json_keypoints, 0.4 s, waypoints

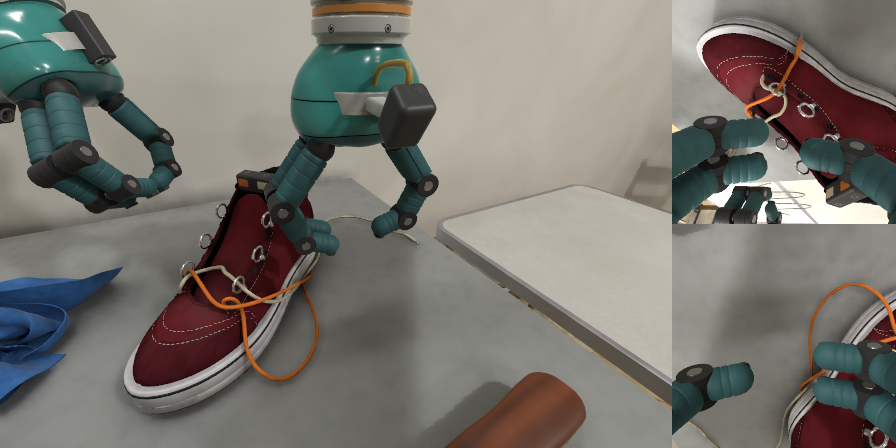R 405 -78 920, 1 0 -100, -10 100 0, 34, tips 0 -26 129, 12 25 131, -12 25 130. L 468 90 951, -20 -39 -90, 97 -23 -12, 18, tips 0 18 130, 12 -17 131, -12 -17 131. Base. Head -12 30. Camera 197 -19 1062, 85 -18 -50, -21 -98 0
{"right": {"points": [403.7, -77.9, 1040.3, 407.6, -105.0, 920.4, 402.3, -51.6, 920.2], "thumb": [0.0, -26.1, 129.3], "index": [11.5, 24.7, 130.6], "middle": [-11.5, 24.5, 130.5]}, "left": {"points": [492.3, 137.4, 1058.3, 486.1, 85.8, 948.5, 449.6, 94.6, 952.9], "thumb": [0.0, 18.0, 130.0], "index": [11.5, -16.6, 130.6], "middle": [-11.5, -17.1, 130.8]}, "base": [0.0, 0.0, 0.000], "head": [-0.209, 0.526]}

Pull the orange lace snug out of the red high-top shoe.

{"right": {"points": [427.8, -46.8, 1097.1, 457.6, -65.9, 979.4, 426.3, -22.4, 976.6], "thumb": [0.0, -26.2, 129.4], "index": [11.5, 24.4, 130.5], "middle": [-11.5, 24.2, 130.4]}, "left": {"points": [501.6, 153.8, 1000.0, 480.2, 93.3, 897.2, 448.5, 97.1, 907.1], "thumb": [0.0, 16.0, 129.0], "index": [11.5, -14.7, 130.1], "middle": [-11.5, -14.8, 130.3]}}
